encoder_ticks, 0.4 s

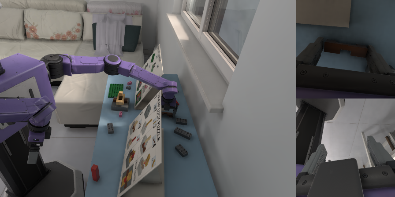R joints 138 20 59 128 -17 -88 61, 265 -82 154, -25 -24 -94, 70 -71 0, 94. L joints 84 51 82 48 57 97 79, 586 537 20, -6 16 -99, 94 35 0, 94. Torso joints 640. Base. Camera 853 -363 822, -32 73 -60, 90 44 7
3618,2275,2719,3506,1857,1048,2741,94,3007,2632,2980,2595,2693,3157,2949,94,640,0,0,2048

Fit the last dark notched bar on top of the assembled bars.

3617,2275,2719,3506,1857,1048,2741,94,3003,2630,2981,2592,2695,3152,2950,94,640,0,0,2048
